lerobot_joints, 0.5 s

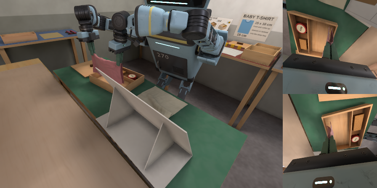R joints 138 59 -84 99 -73 101 -47, 507 -320 980, 0 14 -99, -100 -1 0, 2. L joints 151 -3 -103 71 -57 79 -19, 507 -104 978, 0 -13 -99, 100 2 0, 2. Torso joints 308. Base. Camera 1010 394 1286, -67 -46 -58, -59 80 5
{"right_j1.pos": 137.8, "right_j2.pos": 59.1, "right_j3.pos": -84.2, "right_j4.pos": 99.2, "right_j5.pos": -73.4, "right_j6.pos": 101.0, "right_j7.pos": -47.0, "right_grip.pos": 2, "left_j1.pos": 150.9, "left_j2.pos": -3.2, "left_j3.pos": -103.0, "left_j4.pos": 70.7, "left_j5.pos": -56.8, "left_j6.pos": 79.2, "left_j7.pos": -19.1, "left_grip.pos": 2, "t1.pos": 308.1, "forward.pos": 0.0, "left.pos": 0.0, "turn_left.pos": 0.0}

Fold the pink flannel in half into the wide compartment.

{"right_j1.pos": 137.9, "right_j2.pos": 59.0, "right_j3.pos": -84.3, "right_j4.pos": 99.2, "right_j5.pos": -73.4, "right_j6.pos": 101.1, "right_j7.pos": -46.9, "right_grip.pos": 0, "left_j1.pos": 150.7, "left_j2.pos": -3.1, "left_j3.pos": -102.9, "left_j4.pos": 70.8, "left_j5.pos": -56.9, "left_j6.pos": 79.2, "left_j7.pos": -19.6, "left_grip.pos": 0, "t1.pos": 308.1, "forward.pos": 0.1, "left.pos": 0.4, "turn_left.pos": 0.1}
